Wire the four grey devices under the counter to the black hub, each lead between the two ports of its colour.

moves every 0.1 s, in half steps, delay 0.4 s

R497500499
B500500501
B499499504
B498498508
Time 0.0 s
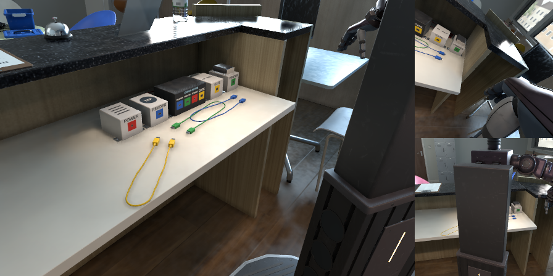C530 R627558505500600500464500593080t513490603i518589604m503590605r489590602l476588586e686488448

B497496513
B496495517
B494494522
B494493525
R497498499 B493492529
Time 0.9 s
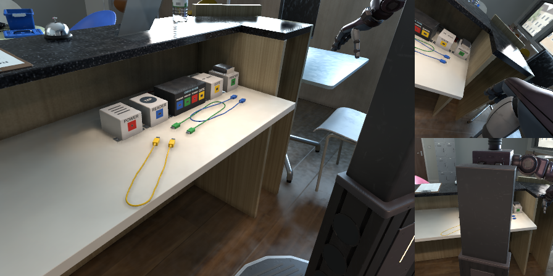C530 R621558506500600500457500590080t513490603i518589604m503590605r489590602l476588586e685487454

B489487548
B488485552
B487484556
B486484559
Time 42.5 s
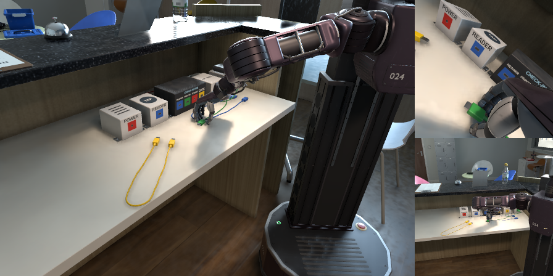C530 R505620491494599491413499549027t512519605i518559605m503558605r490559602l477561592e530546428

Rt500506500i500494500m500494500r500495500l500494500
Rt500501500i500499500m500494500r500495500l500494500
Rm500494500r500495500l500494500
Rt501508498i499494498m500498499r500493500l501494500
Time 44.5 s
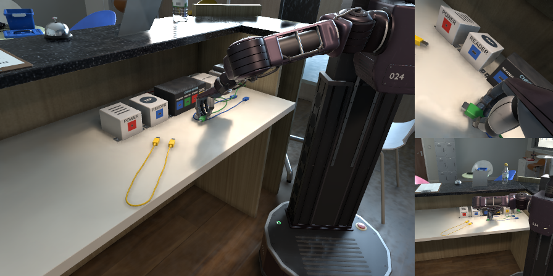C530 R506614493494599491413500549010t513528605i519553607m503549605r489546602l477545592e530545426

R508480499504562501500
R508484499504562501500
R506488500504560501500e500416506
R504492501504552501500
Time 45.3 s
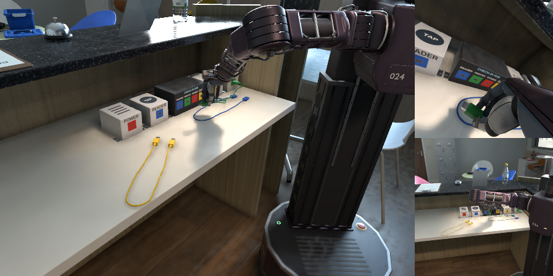C530 R508603493491600502472496596010t513528605i519553607m503549605r489546602l477545592e535523417

R503502503502542499500e485454590
R503504503503550497500
R501504504503556497500e485502554
R500508506501560497500e483520538
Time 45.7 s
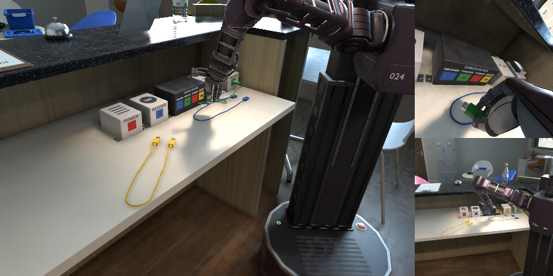C530 R508602494492600505496495600010t513528605i519553607m503549605r489546602l477545592e533509428

R498510507501560497500e482534521
R494512506501554497500e481542517
R493514509501546497500e482546510
R489520512499530498500e483548512
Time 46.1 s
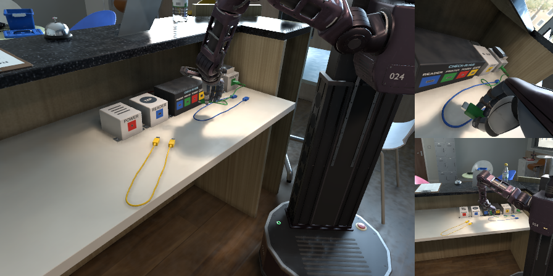C530 R508603496496600509530493595010t513528605i519553607m503549605r489546602l477545592e530503444

R486524513500514500500
R489518510500504500500
hold
hold
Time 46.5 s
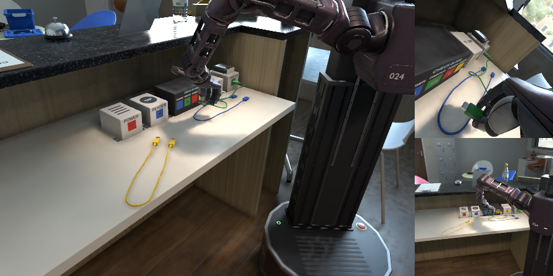C530 R507605497501599510561491579010t513528605i519553607m503549605r489546602l477545592e527510448

hold
R487506517505502507500
R474514534508504512500
R466516543508504512500
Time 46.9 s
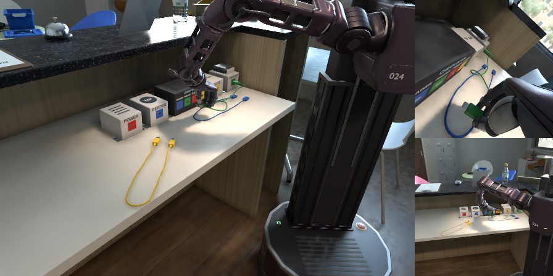C530 R505608499502599510564491576010t513528605i519553607m503549605r489546602l477545592e525516450

R465510540505502509500
R470504529
R481500517
R487498511
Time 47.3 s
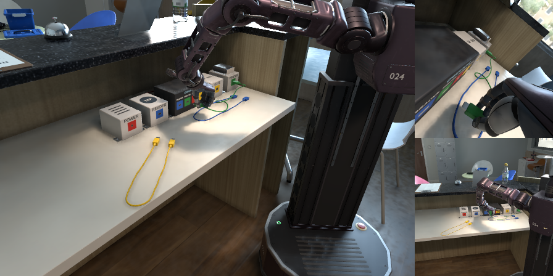C530 R500611505497599514566492575010t513528605i519553607m503549605r489546602l477545592e524520452

R490498508
hold
hold
hold
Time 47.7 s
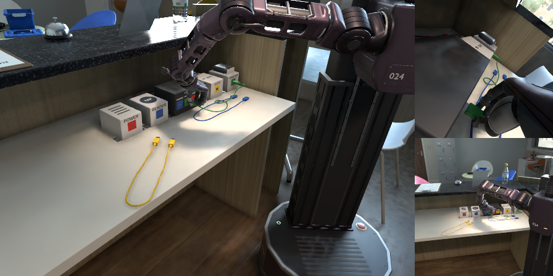C530 R496611509495599515566492575010t513528605i519553607m503549605r489546602l477545592e523524455

R503498497
R508498493
R513498489
R515498488
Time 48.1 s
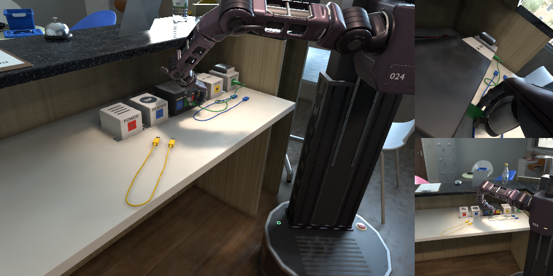C530 R495611510495599515566492574010t512528605i519553607m503549605r489546602l477545592e523525456

R512498492
hold
hold
hold
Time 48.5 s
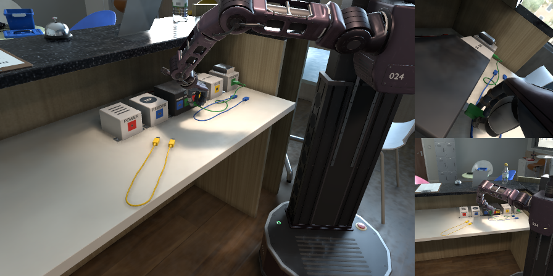C530 R496611509495599515566492575010t512528605i519553607m503549605r489546602l477545592e523524455

R501500502
R499500504
R498500505
R497500503
R495500504
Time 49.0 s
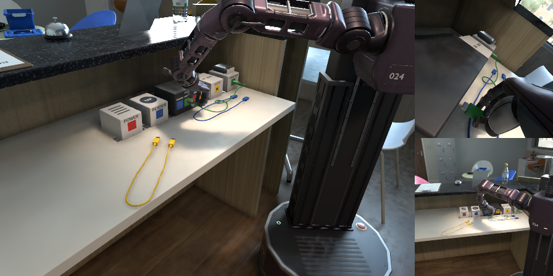C530 R497611508495599515566492575010t512528605i519553607m503549605r489546602l477545592e523523454

R496498506
R494498506
R493498505
R495498504
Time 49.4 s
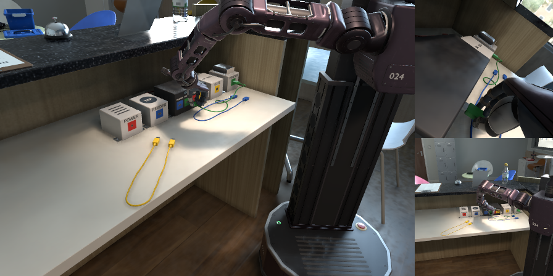C530 R496612509495599515566492575010t512528605i519553607m503549605r489546602l477545592e523524455

hold
hold
R493498505
R487498506
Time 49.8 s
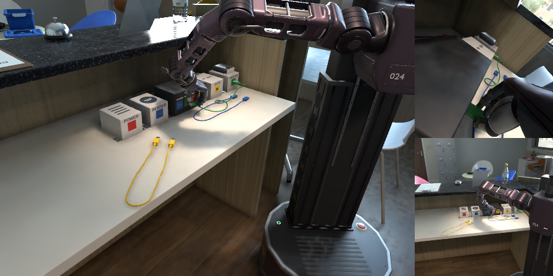C530 R495612510495599515566492575010t512528605i519553607m503549605r489546602l477545592e523525456

R482498510
R481498511
R477498512
R479500512
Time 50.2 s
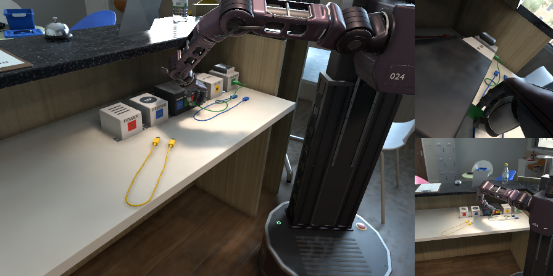C530 R495612510495599515566492574010t511528605i519553607m503549605r489546602l477545592e523525456

R476498515
R472498516i498483494m501494498l500499500
hold
R476498515
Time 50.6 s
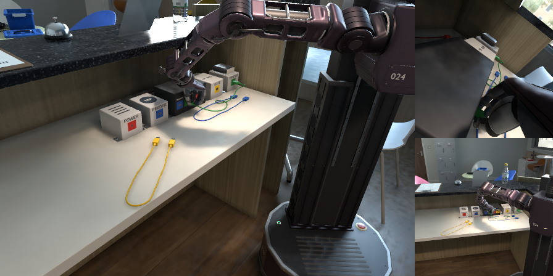C530 R493612511496599514567492574010t511529605i519553607m503549605r489547602l477545592e523528457

R488500508
R500500500
R509500495
R513500494
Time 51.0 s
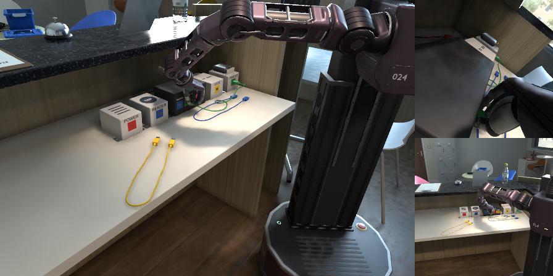C530 R493612511497599514567492573010t509530604i517554607m501550605r489547603l477544592e523530458

R511498494
hold
hold
R506498498r500497499
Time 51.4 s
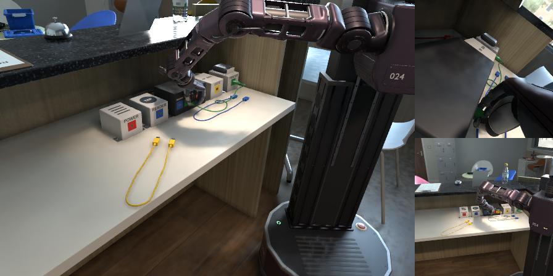C530 R494612511495599515566492574010t511529605i517554607m503549605r489546602l477544592e523527457

R504496499t502516494i500488496m500498498r500501500l499504500
R511482494t501502498i500498498m500505499r500508500l499509500
R523466486t500493500i500505499m500509500r500511500l500512500
R537452472t500491500i500505499m500509501r500510500l500512500
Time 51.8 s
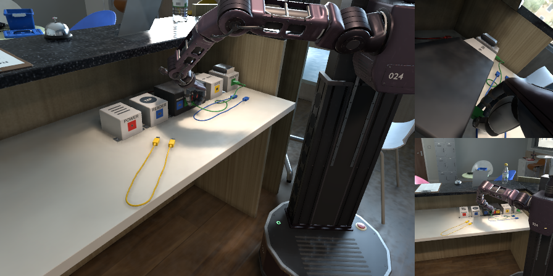C530 R494612511495599515566492575010t512529605i517553607m503549605r489546602l477544592e523525456

R546446463r500507500
R554458456t500496500l500505500
R558474454
R550486461
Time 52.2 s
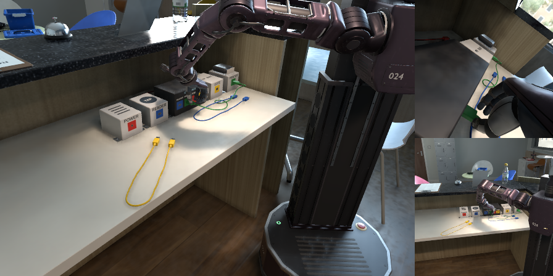C530 R496608509495599515566492575017t513525604i517555606m503555605r489555602l476554592e523522454

R535492473
R520496485
hold
hold
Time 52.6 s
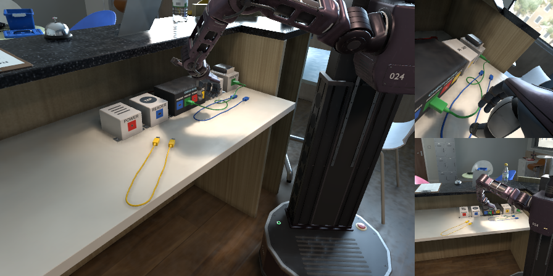C530 R507600501494599515566492575026t513520605i518559605m503559605r489559602l476561592e527510445

hold
B503497502
B512488505
B523477509
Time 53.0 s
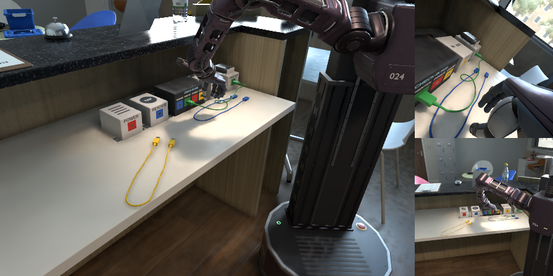C530 R510600498495599515566492575026t513520605i518559605m503559605r489560602l476561592e529507442

B530470512
B531469513
B525475511
B513487506
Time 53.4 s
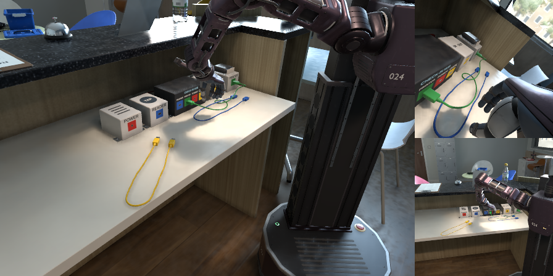C530 R507599494494599514565493575026t513520605i518559605m503559605r489560602l476561592e527507440

hold
hold
hold
hold
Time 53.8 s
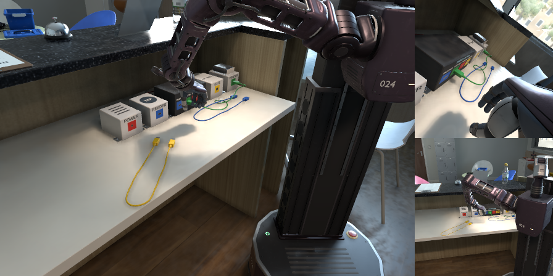C530 R493600476495599515563492578026t513520605i518559605m503559605r489560602l476561592e515507423

hold
hold
hold
hold
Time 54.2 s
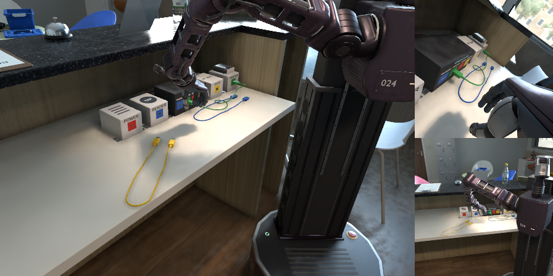C530 R494600478494599514563492578026t513520605i518559605m503559605r489560602l476561592e515507422

hold
R520500514500512500500
R541500532498524501500
R565502554496538501500
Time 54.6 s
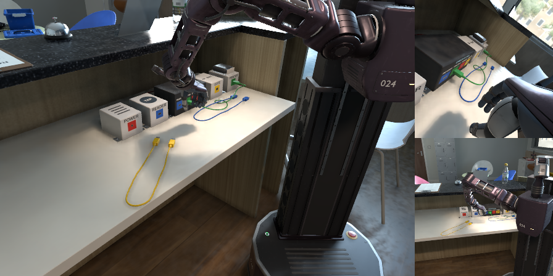C530 R494600477494599515563492578026t513520605i518559605m503559605r489560602l476561592e515507422

R583502569496548501500
R598504580498558501500e483530536
R604502587498562501500e478554533
R604502593499564503500e475574538
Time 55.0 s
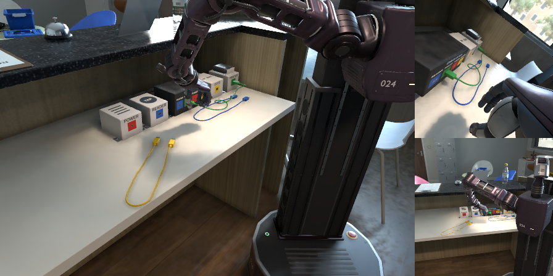C530 R499600481495599514570493571026t513520605i518559605m503559605r489560602l476561592e514507424

R601502596498566505500e475590557
R600504599498566505500
R597504602498564505500
R593506603499564504500
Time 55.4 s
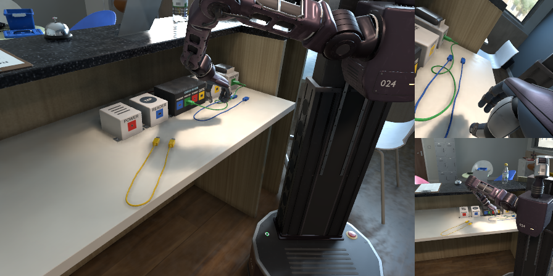C530 R518601497500599513592495538026t513520605i518559605m503559605r489560602l476561592e511512432

R588508601499562504500e529622627
R574514584499552503500e536560627
R558516571501542502500e535506613
R534520550501530504500e529486583
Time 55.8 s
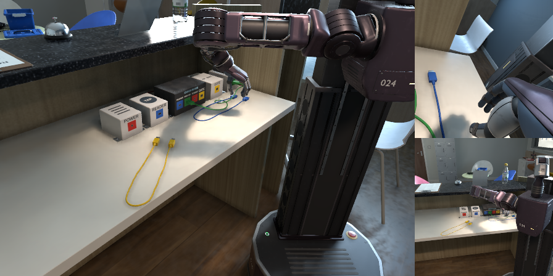C530 R538602517503599511600498494026t513520605i518559605m503559605r489560602l476561592e508533446

R510526528e520490550
R496526512e510496522
Re503498509
R500504500
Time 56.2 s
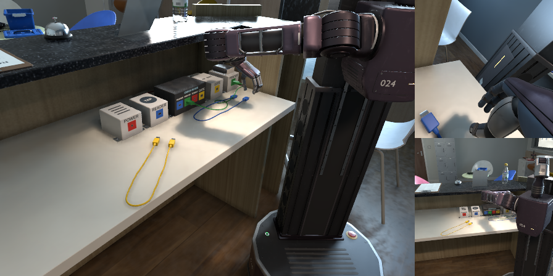C530 R552605533505599509592499461026t513520605i518559605m503559605r489560602l476561592e515548470

hold
hold
R498512513
R495526529e521506535
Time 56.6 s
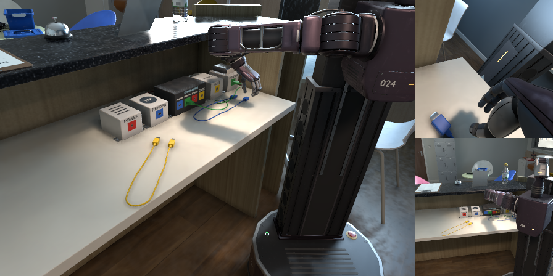C530 R551609536504600509590500457026t513520605i518559605m503559605r489560602l476561592e518547477

R492536537e528508545
R490538537502500499500e530508545
R490536527e527512541
R491528516e521510529
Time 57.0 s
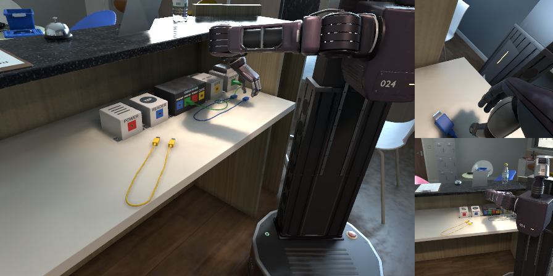C530 R551611538504599509590500457026t513520605i518559605m503559605r489560602l476561592e518547478

R493518509e515506520
R496512506
R499508503
hold
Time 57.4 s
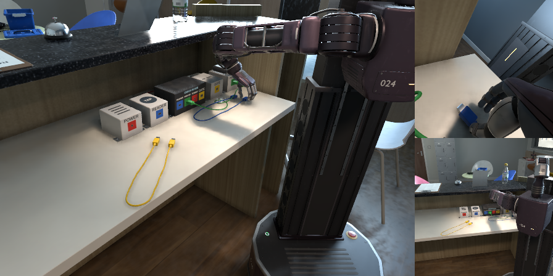C530 R549619545505599509590499457026t513520605i518559605m503559605r489560602l476561592e525549487

hold
hold
R499500498t500507500i500494500m500496501r500495500l500495500
hold
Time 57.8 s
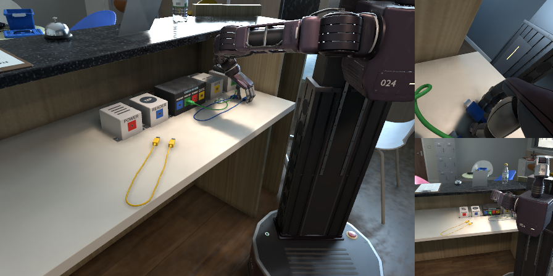C530 R548620546505599510590499457026t513520605i518559605m503559605r489560602l476561592e526550489

Ri500494500m500495500r500495500l500494500
Ri500496500m500494500r500495500l501494500
Rt500500499i500499500m500494500r500495500l501494500
Ri500499499m500495500r500495500l500494500
Rm500495500r500495500l500494499
Ri500498499m500499500r500496500l500495500
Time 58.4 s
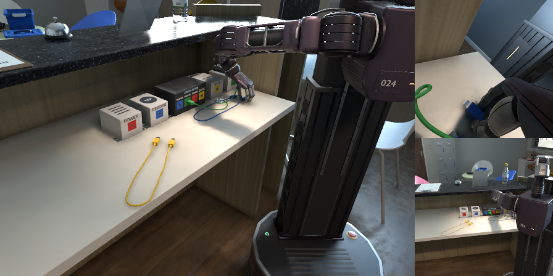C530 R548620546505599509590499457017t513525605i518554606m503555605r489555602l476556592e526550489

Rt501509498i499494499m501499499l500499500
Rt501517495i499491497m501497498
Rt502521493i499488496m501495498
hold
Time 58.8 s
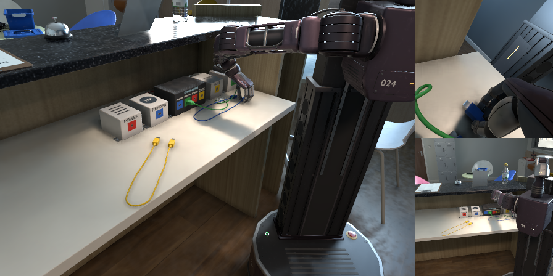C530 R548620546505599510590500457016t513523604i518554605m503550605r489549602l477548592e526550489

Rm500494498r500499500
hold
Rt503519493i500487496r500498500l500499500
hold
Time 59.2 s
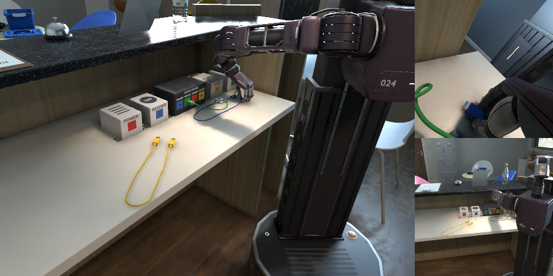C530 R548620546505599510590500457012t512526604i517552605m504550605r489546602l477547592e526550489

R503492497500496500500
R507476495500484500500e482478485
R508458493498470501500
R508442487498458501500t503519493i498486495m500495498r500498499l500499500
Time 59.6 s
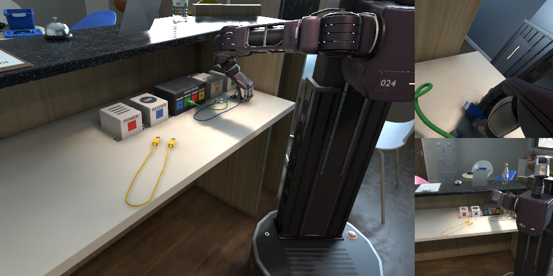C530 R548620546505599510590500457010t512527604i518553605m503548604r489545602l477547592e526550489

R500438483497448499500
R489444481497442497500
R476456481496438495500
R466466480497436492500
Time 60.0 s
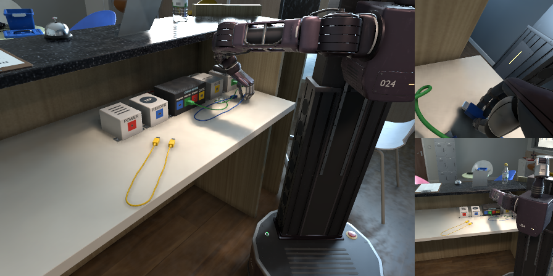C530 R549615545503600509595500470010t512527604i519553606m503548605r489545603l477546592e521544483

R455472475499436490500
R448478467499436490500
R439484458499436492500
R431488448502436493500
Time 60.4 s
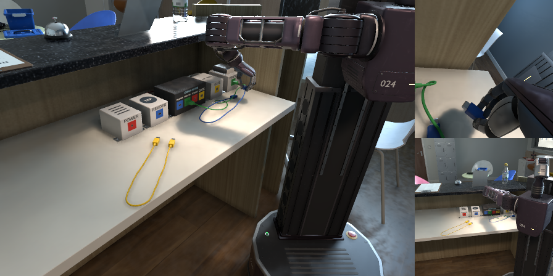C530 R546606542501600508600498504010t512527604i517553606m503548605r489545602l476545592e515540473

R421494432502442493500
R415498415501450496500
R413502403499460498500
R413502397498468501500
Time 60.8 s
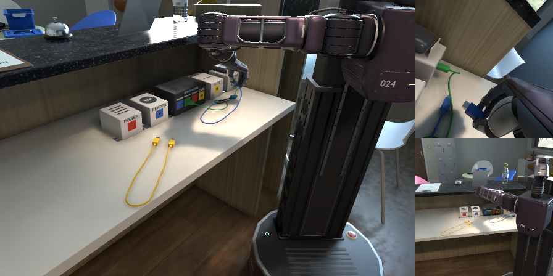C530 R536601536504600508588493547010t512527604i517553606m503548605r489545602l476545592e509537457

R416502394496476501500
R418500393495482504500
R422502392495486504500
R425502388497490503500
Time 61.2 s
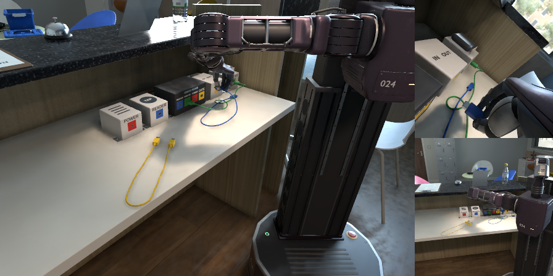C530 R519601521504599510566490575010t512527604i517553606m503548605r489545602l476545592e508534436

R429504387499496503500
R436508383499504503500
R447514391501510502500
R459520406503516501500
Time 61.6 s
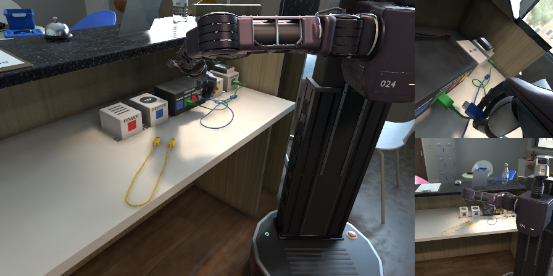C530 R501601500501600508554493584010t512527604i517553606m503548605r489545602l476545592e511532418

R469526436503516501500e504530494
R477528476e493528515
R484522501e489518523
R492512507e493512515
